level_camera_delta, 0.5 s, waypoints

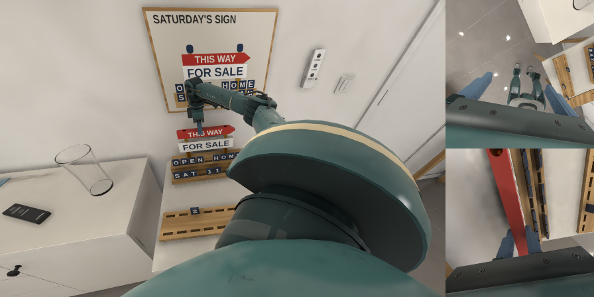R -110 412 628, 1 100 1, 18 0 -98, 23. L -387 108 -36, 0 100 0, 53 0 85, 110. Base. Head -58 40. Camera 649, 0 64 77, 100 0 0

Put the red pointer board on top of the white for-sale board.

R500527500500500500477 L500500500 B500500500 E501500
